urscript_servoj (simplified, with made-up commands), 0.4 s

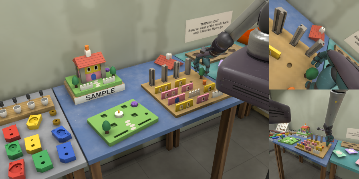R joints 74 79 37 98 19 -17 -77, 474 -291 41, 0 1 -100, 97 -25 0, 49, tips 15 14 125, 24 79 125, 6 79 126, -9 40 66, -21 40 59. Torso joints 860. Base. Camera -181 748 671, 64 -56 -52, -67 -74 -4
servoj([1.2867, 1.3721, 0.6470, 1.7099, 0.3271, -0.2966, -1.3426])
rq_move(124)
set_thumb([0.015, 0.014, 0.125])
set_index([0.024, 0.079, 0.125])
set_middle([0.006, 0.079, 0.126])
set_ring([-0.009, 0.040, 0.066])
set_little([-0.021, 0.040, 0.059])
set_torso([0.860])
set_base([0.000, 0.000, 0.0000])

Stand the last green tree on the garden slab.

servoj([1.2850, 1.3732, 0.6492, 1.7159, 0.3254, -0.3058, -1.3406])
set_thumb([0.015, 0.015, 0.125])
set_middle([0.006, 0.079, 0.125])
